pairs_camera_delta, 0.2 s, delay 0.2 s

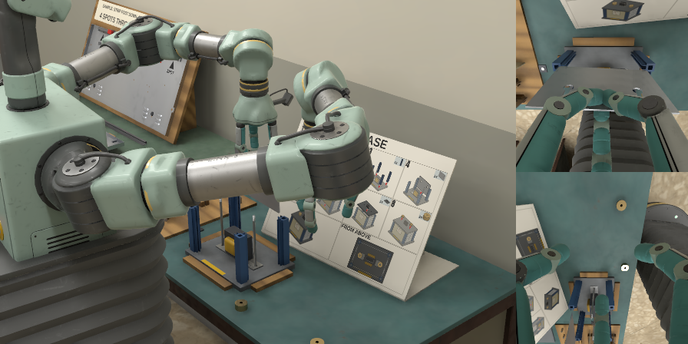R 113 74 1439, 3 91 42, -99 9 -12, 78, tips 0 -47 147, 41 23 147, -40 23 147. L -4 -28 1713, 2 91 42, 93 14 -35, 0, tips 0 7 145, 5 -1 145, -7 -4 147. Base. Camera 909, -3 -91 -41

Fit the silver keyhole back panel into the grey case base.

R: grip=+1 thumb thumb_x=+0 thumb_y=+0 thumb_z=+0 index index_x=+1 index_y=+1 index_z=+0 middle middle_x=-1 middle_y=+1 middle_z=+0 | L: position x=+2 y=+5 z=+4 rotation rx=-1.6 ry=-2.8 rz=+0.2 grip=+39 thumb thumb_x=+0 thumb_y=-26 thumb_z=-20 index index_x=-32 index_y=+17 index_z=-31 middle middle_x=+35 middle_y=+21 middle_z=-34 | base forward=+0 left=+0 turn_left=+0.0
